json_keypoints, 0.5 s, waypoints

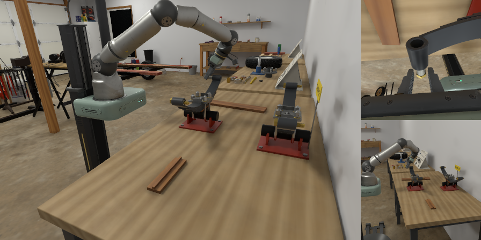R 451 317 988, -51 1 -86, -2 -100 0, 29. Base. Camera 830 -833 1216, -40 84 -37, 91 42 -3
{"arm": {"points": [512.5, 315.7, 1091.2, 451.6, 341.5, 988.1, 450.7, 292.5, 988.1]}, "base": [0.0, 0.0, 0.000]}

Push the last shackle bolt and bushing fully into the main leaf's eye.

{"arm": {"points": [427.9, 316.8, 1110.2, 427.3, 341.4, 990.2, 426.4, 292.5, 990.2]}, "base": [0.0, 0.2, 0.000]}
